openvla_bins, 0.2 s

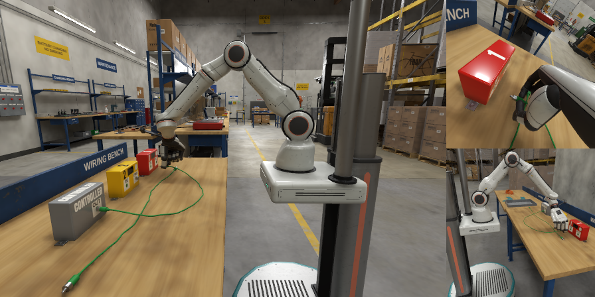R -297 105 1181, -15 97 20, 10 -19 98, 0, tips 25 51 153, 27 79 156, 9 64 89, -15 61 79, -31 59 72. Base. Camera 362, 0 -98 -20

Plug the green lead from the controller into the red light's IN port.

112 128 129 128 130 129 1 128 128 128 128 128 128 128 128 128 128 128 128 128 128 128 128 128 128
